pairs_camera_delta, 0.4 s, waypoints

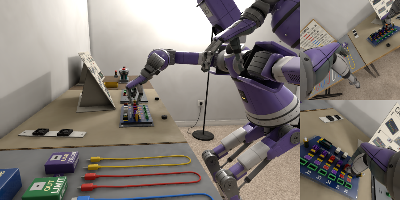R -77 13 958, -1 96 27, -99 2 -11, 2, tips 15 33 124, 16 56 126, 7 44 63, -10 42 56. L 223 -99 596, -1 97 26, 99 -2 10, 96, tips 15 12 123, 21 -106 124, 4 -106 125, -13 -107 122. Base. Camera 317, 1 -96 -26

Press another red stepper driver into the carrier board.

R: position x=+0 y=+2 z=+1 rotation rx=-0.3 ry=+0.1 rz=+0.1 grip=-2 thumb thumb_x=+1 thumb_y=+12 thumb_z=-3 index index_x=+1 index_y=-12 index_z=-4 middle middle_x=+0 middle_y=+0 middle_z=+0 ring ring_x=+0 ring_y=+0 ring_z=+1 | L: position x=+0 y=+0 z=+0 thumb thumb_x=+0 thumb_y=+0 thumb_z=+0 middle middle_x=+0 middle_y=+0 middle_z=+0
